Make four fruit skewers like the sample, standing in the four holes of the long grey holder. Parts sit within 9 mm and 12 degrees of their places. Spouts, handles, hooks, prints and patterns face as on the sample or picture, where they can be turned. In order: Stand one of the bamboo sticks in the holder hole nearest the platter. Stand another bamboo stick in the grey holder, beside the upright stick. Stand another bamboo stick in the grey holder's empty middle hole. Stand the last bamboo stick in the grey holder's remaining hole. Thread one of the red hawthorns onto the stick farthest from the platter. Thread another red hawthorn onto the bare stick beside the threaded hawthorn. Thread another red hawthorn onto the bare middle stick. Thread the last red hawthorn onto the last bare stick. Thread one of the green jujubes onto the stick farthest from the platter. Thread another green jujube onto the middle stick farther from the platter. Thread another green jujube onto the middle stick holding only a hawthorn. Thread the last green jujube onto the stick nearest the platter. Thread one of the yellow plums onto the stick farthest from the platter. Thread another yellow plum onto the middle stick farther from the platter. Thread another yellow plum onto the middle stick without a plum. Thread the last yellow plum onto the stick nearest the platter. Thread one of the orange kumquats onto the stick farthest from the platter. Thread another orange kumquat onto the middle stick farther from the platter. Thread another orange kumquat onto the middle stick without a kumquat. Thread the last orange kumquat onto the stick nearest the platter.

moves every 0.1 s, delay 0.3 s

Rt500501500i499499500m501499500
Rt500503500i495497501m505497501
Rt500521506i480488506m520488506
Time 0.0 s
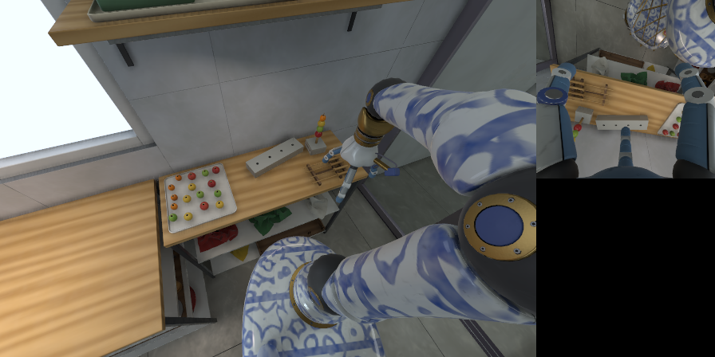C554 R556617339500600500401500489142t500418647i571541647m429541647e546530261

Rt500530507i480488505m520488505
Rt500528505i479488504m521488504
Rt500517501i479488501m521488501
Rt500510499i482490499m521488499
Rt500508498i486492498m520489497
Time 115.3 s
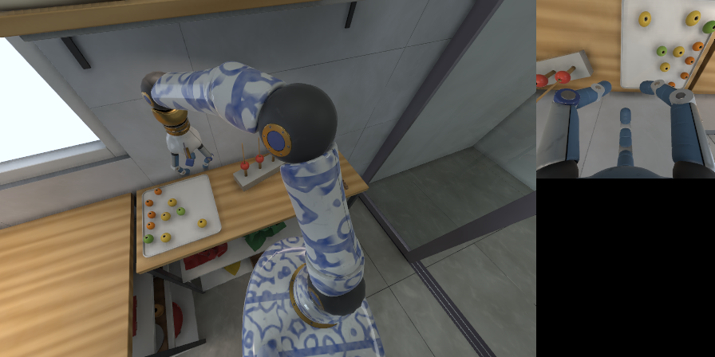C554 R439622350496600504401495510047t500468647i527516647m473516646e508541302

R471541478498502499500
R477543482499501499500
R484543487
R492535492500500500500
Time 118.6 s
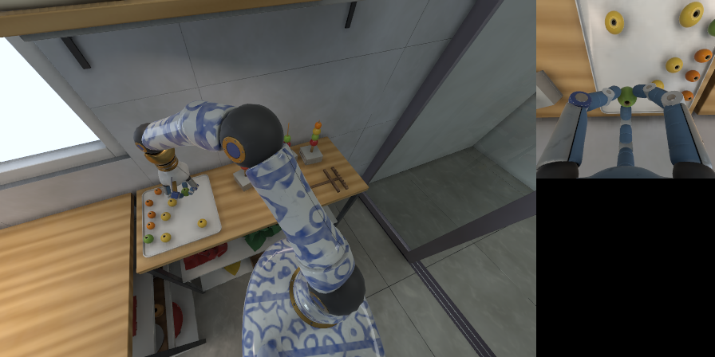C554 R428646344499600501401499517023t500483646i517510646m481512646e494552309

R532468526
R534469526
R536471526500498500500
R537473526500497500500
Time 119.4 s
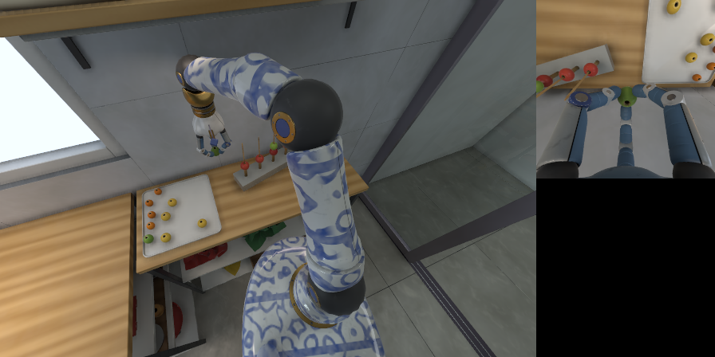C554 R457618368498600501401498514023t500483646i518510646m481512646e513542308

R545492522499493499500
R541495520499493499500
R532496516500495499500
R521497511500497499500
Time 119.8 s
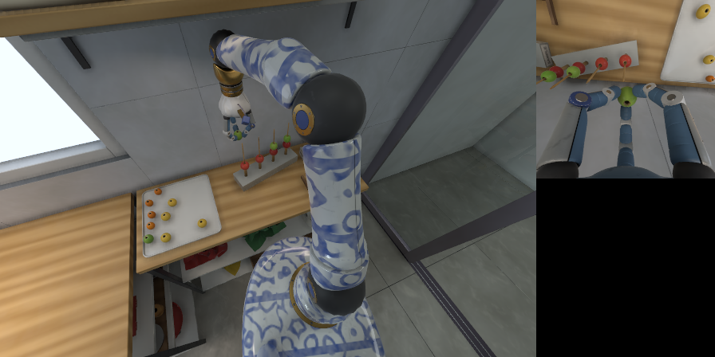C554 R476611379499600500400499505023t500484646i517510646m481511646e520541310

R511498505
hold
hold
hold
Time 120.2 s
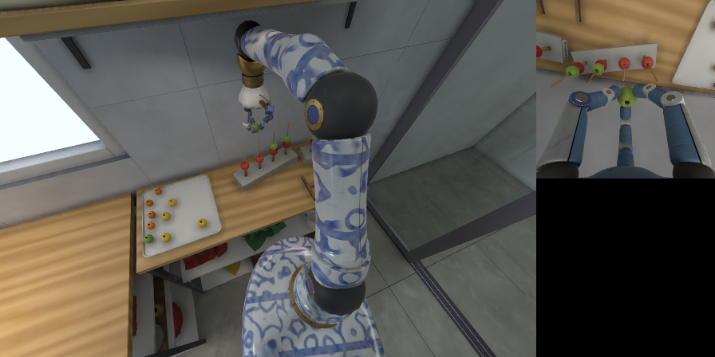C554 R488610385500600499400500498023t500484646i517510646m481511646e525542312

R502505497501500500500i492495496m511494495
R505510495502500501500
R505512494502500502500
R503513496
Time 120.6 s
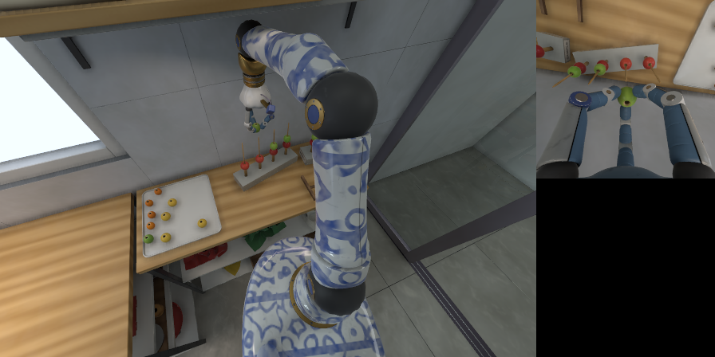C554 R489610385500600500400500498023t500484646i517510646m481511646e525542312

R501516498
R500519500
R500525500
R500530500500500500500
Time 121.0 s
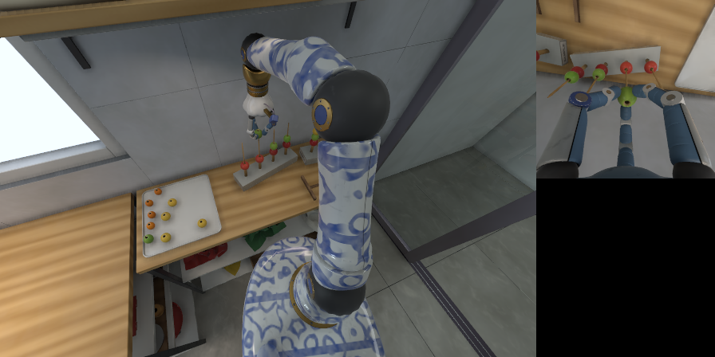C554 R491615383498600502400498498023t500483646i517510646m481511646e527540309

R500532500
R500533500
R500532500
R500529500t499507497i492497497m510494495
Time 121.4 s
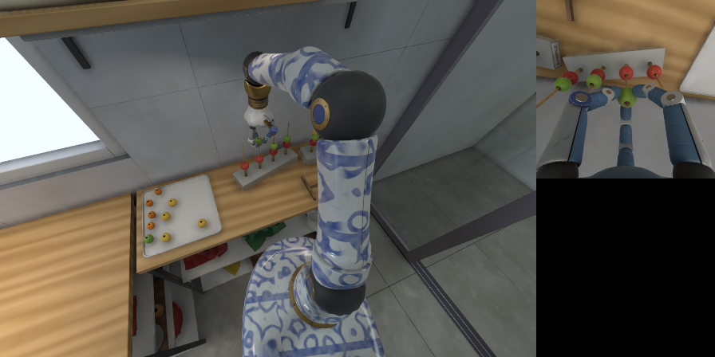C554 R490626383498600502400498498023t500483646i517510646m481511646e527541311

R500522500
R500516500
R500509500
hold
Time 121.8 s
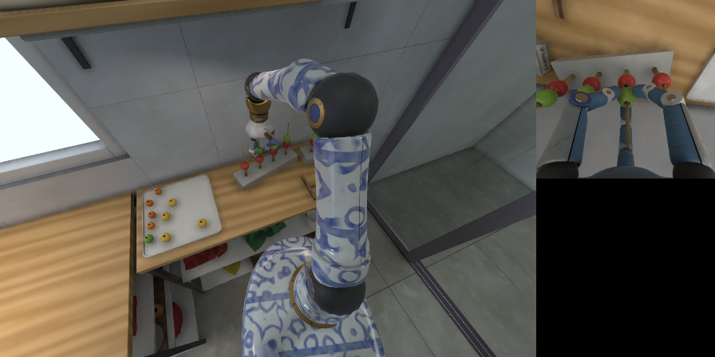C554 R490638383498600502400498498023t500484646i517510646m481511646e526543314

hold
R500501500t500503499i496498499m505497498
R500498500t500501500i499500500m500500501
R500491500t500499500i501500500m499500500
R500482500t500498500i501501500m499501500
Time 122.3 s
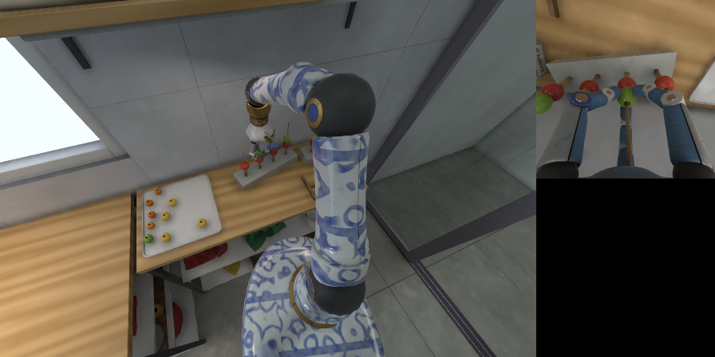C554 R490640383498600502400498498023t500484646i517510646m481511646e526544315

R500468500t500498499i502501499m499501499
R499458499t500491500i506504500m494503500
R494457493t500487500i510506500m490505500
R488462485499501499500i508504501m492504501
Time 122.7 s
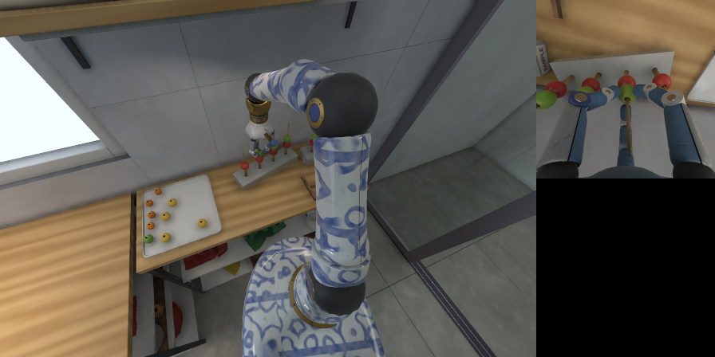C554 R490636383498600502400498498025t500482646i518510646m480512646e526543314

R477473474498502499500t500494500m497502500
R468485466498503499500
R464492463498505498500m501499500
R462495463497506498500
